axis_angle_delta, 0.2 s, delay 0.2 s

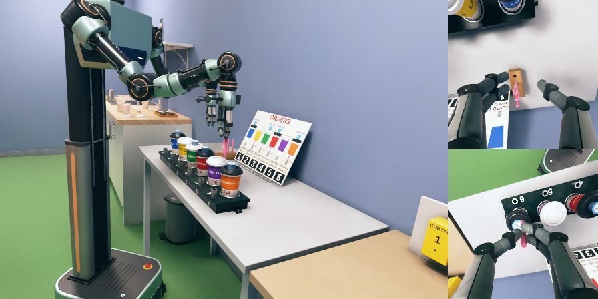R 610 -192 262, 0 0 -100, -53 85 0, 0, tips 0 -10 146, 12 4 146, -12 10 147. L 376 356 202, 0 0 -100, -51 86 0, 45, tips 0 32 145, 12 -31 147, -12 -31 146. Base. Camera 864 -1178 459, -24 94 -24, 96 26 7

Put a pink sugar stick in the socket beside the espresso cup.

right position: 0.0 0.0 0.0; rotation: -0.97 -0.23 -0.01 0.1; thumb: 0.0 0.3 -0.1; index: 0.0 0.0 0.0; middle: 0.0 -0.4 -0.1
left position: 0.0 0.0 0.0; rotation: -0.12 -0.98 0.14 0.1; gripper: 4.5; thumb: 0.0 0.0 0.0; index: 0.0 0.0 0.0; middle: 0.0 0.1 0.0
base: 0.8 0.6 -6.9
